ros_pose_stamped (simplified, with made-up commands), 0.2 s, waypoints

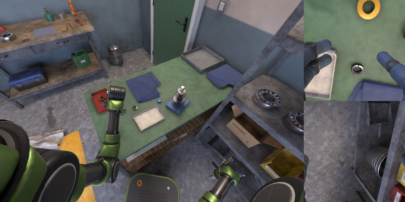R 288 -399 722, 32 -27 -91, 68 -60 42, 126, tips 0 -75 146, 12 74 147, -12 74 147. L 512 288 946, 0 -1 -100, 70 72 -1, 63, tips 0 41 146, 12 -39 146, -12 -39 146. Base. Camera 105 11 1642, 58 9 -81, 15 -99 0
right_pose: {position: {x: 0.2880, y: -0.3987, z: 0.7221}, orientation: {x: 0.889, y: 0.404, z: 0.093, w: 0.196}}
right_gripper: {position: 0.1261}
right_thumb: {thumb_x: 0.0000, thumb_y: -0.0749, thumb_z: 0.1456}
right_index: {index_x: 0.0115, index_y: 0.0737, index_z: 0.1467}
right_middle: {middle_x: -0.0115, middle_y: 0.0737, middle_z: 0.1467}
left_pose: {position: {x: 0.5118, y: 0.2876, z: 0.9458}, orientation: {x: -0.376, y: -0.927, z: 0.005, w: 0.000}}
left_gripper: {position: 0.0626}
left_thumb: {thumb_x: 0.0000, thumb_y: 0.0406, thumb_z: 0.1456}
left_index: {index_x: 0.0115, index_y: -0.0390, index_z: 0.1461}
left_middle: {middle_x: -0.0115, middle_y: -0.0392, middle_z: 0.1465}
base: {forward: 0.0000, left: 0.0000, turn_left: 0.000}

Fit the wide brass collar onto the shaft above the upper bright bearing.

right_pose: {position: {x: 0.2880, y: -0.3988, z: 0.7220}, orientation: {x: 0.889, y: 0.404, z: 0.092, w: 0.196}}
right_index: {index_x: 0.0115, index_y: 0.0736, index_z: 0.1467}
right_middle: {middle_x: -0.0115, middle_y: 0.0736, middle_z: 0.1467}
left_pose: {position: {x: 0.4891, y: 0.3369, z: 0.9082}, orientation: {x: -0.369, y: -0.930, z: -0.002, w: -0.001}}
left_gripper: {position: 0.0622}
left_thumb: {thumb_x: 0.0000, thumb_y: 0.0406, thumb_z: 0.1457}
left_index: {index_x: 0.0115, index_y: -0.0393, index_z: 0.1461}
base: {forward: 0.0001, left: 0.0000, turn_left: 0.000}
